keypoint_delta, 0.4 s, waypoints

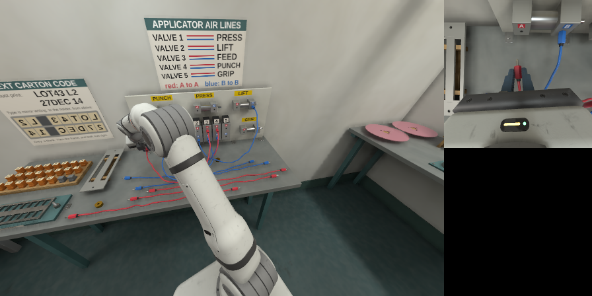R -404 480 631, -15 88 46, 95 1 31, 15. Base. Head -29 37. Camera 601, 0 60 80, 100 0 0

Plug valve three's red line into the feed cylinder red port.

R486520550527498513500498499 B500500500
